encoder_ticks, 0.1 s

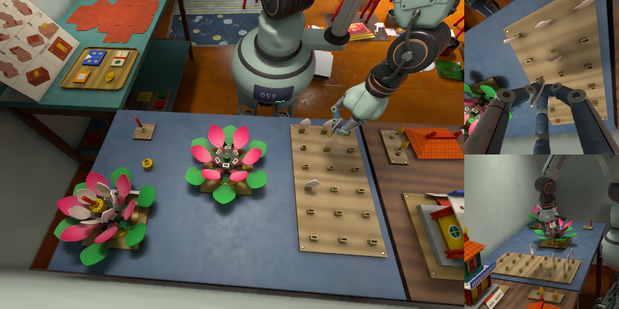R joints -33 15 128 -17 38 9, 294 164 161, -3 -15 -99, 78 61 -11, 0, tips 0 -9 147, 6 5 145, -6 5 145. Torso joints 280. Base. Camera 687 -99 652, -50 -5 -86, -7 100 -1
1678,2222,3501,1851,2477,2147,0,0,-9,147,6,5,145,-6,5,145,280,0,0,2048

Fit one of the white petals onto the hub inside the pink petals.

1703,2203,3516,1814,2493,2048,1,0,0,142,-2,-1,140,2,-1,140,280,0,0,2048
